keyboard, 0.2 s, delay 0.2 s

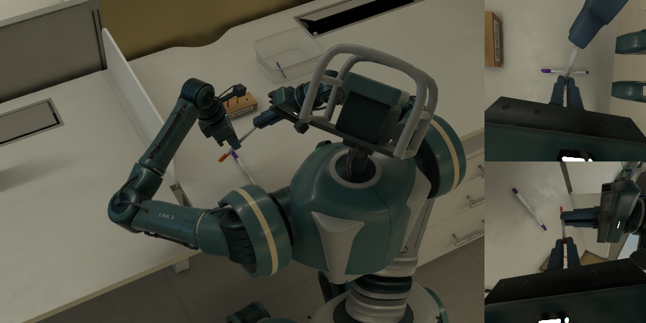R 49 1303 1257, -74 67 10, -67 -71 -21, 8. L -14 1354 1236, 40 91 11, 30 -1 -95, 8. Base. Camera 1466, 0 76 66, 100 0 0

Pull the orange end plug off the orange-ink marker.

R> d17 r3 w7 i1 q1 l3 x8 L> x8
